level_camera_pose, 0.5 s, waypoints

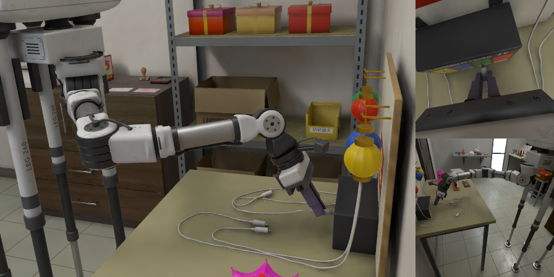R 222 487 860, 48 86 -17, -33 0 -94, 11. Base. Camera 1341, -2 34 94, 100 5 0
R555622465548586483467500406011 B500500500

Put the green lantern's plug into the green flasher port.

R558622464549586483467500406000 B499500500
